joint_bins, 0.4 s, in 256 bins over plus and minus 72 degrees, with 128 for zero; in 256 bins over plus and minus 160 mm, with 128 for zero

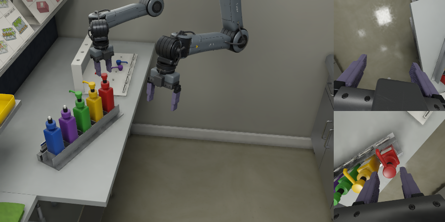R joints 1 -6 -4 91 -70 -96 -25, 379 -109 262, 0 0 -100, -99 -16 0, 44. L joints -18 3 9 124 20 -98 -2, 343 352 359, 16 7 -99, 42 -91 0, 94. Torso joints 776. Base. Camera 931 1352 1183, -42 -68 -60, -86 51 1

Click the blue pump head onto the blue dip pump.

126 125 131 132 133 124 120 120 128 128 128 128 128 128 128 255 128 128 128 128
